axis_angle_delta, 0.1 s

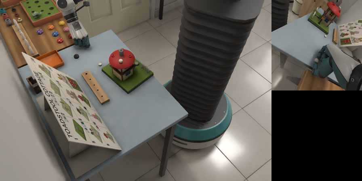R 317 -592 796, 1 0 -100, 49 87 1, 13, tips 17 27 107, 17 67 107, 7 44 74, -10 40 66, -21 39 60. Base. Camera 1043 107 1684, -52 -29 -80, -46 89 -2

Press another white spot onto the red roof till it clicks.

position: 0.0 -0.1 -0.1; rotation: -0.94 0.28 -0.17 0.2; gripper: 1.4; thumb: 0.0 0.0 0.0; index: 0.0 0.0 0.1; middle: 0.0 0.0 0.0; ring: 0.0 0.0 0.0; little: 0.0 0.0 -0.1
base: 0.0 0.0 0.0
